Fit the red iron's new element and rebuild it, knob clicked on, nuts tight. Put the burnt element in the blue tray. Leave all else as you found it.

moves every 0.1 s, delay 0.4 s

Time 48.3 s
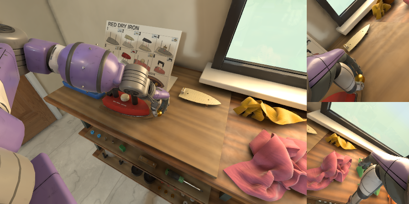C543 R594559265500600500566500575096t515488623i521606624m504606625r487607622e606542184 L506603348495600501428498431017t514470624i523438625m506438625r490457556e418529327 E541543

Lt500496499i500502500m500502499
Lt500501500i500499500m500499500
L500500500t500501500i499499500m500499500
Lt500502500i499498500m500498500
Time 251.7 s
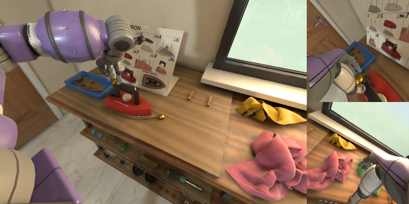C543 R594560265500600500566500575096t515488623i521606624m504606625r487607622e606543184 L460577372502600501583499444031t515476625i524430626m506430625r490460566e413527324 E541543

L500500500500501500500m500505500
Lt500494498i499505498m500501499
L500500500500505500500t501486497i499508498m500503498r500500498
L500500500500524500500t501485496i499509498m500505497r500500497
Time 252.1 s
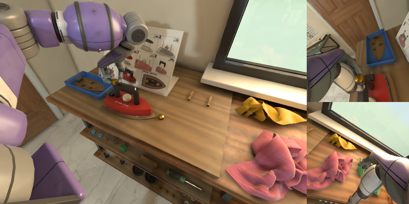C543 R594560265500600500566500575096t515488623i521606624m504606625r487607622e605543184 L460578371500600500600500493020t515472625i524437626m506436625r490460566e424521330 E541543

L500500500500545500500
L500500500500557500500i498508498m500506498r500500497
L500500500500557500500t500486496i498509497m500507497r500500497
L500500500500557499500t500484496i498510497
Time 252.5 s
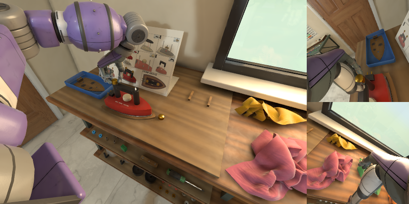C543 R594560265500600500566500575096t515488623i521606624m504606625r487607622e606543184 L460578371500600500600500490019t515472624i524438626m506437625r490460566e423521330 E541543

L500500500500559499500t500482495m500508497r500500497
L500500500500559500500
L500500500500559500500r500499497
L500500500500556499500
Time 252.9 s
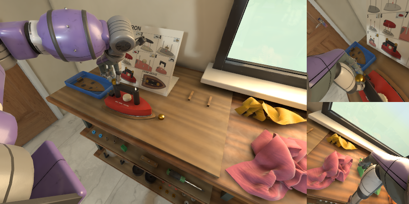C543 R594560265500600500566500575096t515488623i521606624m504606625r487607622e606543184 L460578371500600500569500428017t516470624i524439626m506438625r490460562e410527322 E541543

L500500500500555498500
L500500500500552499500i497511496r500499499
L500500500500550499500
L500501500500551499500
